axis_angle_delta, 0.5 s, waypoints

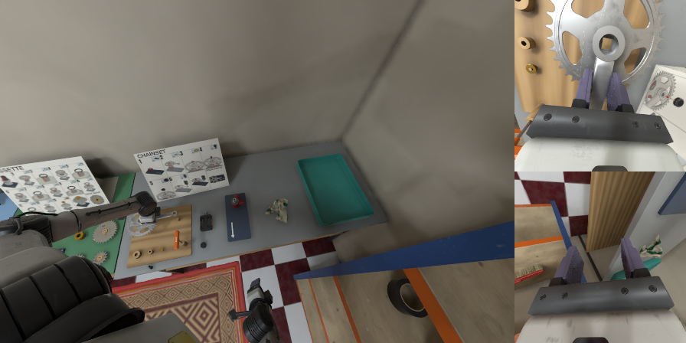R 205 18 90, 41 23 -88, 34 86 39, 60. L 136 623 99, -22 19 -96, 68 73 -1, 25. Base. Head 35 57. Camera 217 40 948, 44 31 -84, 58 -81 0

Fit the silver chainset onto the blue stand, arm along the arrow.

right position: 0.0 0.0 0.0
left position: 8.2 -8.2 4.1; rotation: 0.29 -0.47 -0.83 34.1; gripper: 0.0
base: 0.0 0.0 0.0
head: 0.1 0.0
